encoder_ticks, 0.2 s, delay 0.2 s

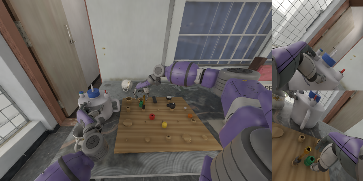R joints 127 89 -97 89 108 -51 -30, 502 -474 78, 0 0 -100, 91 41 0, 48, tips 15 15 124, 24 78 126, 6 79 125, -10 40 66. L joints 85 2 -80 91 -38 -66 159, 594 -201 132, 61 -79 -13, -79 -58 -19, 40, tips 16 -10 125, 16 -87 125, 6 -44 71, -10 -40 64. Torso joints 287. Base. Head -48 31. Camera 182 -67 443, 58 -64 -51, -74 -67 0
3493,3057,939,3065,3273,1468,1704,48,15,15,124,24,78,126,6,79,125,-10,40,66,3019,2076,1139,3081,1619,1296,3863,40,16,-10,125,16,-87,125,6,-44,71,-10,-40,64,287,0,0,2048,1502,2397

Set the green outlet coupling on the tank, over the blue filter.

3469,3058,927,3070,3279,1502,1695,37,15,21,124,24,71,126,6,74,125,-10,40,66,3019,2075,1139,3080,1621,1295,3863,38,16,-11,125,15,-84,125,6,-44,71,-10,-40,64,287,0,0,2048,1503,2397
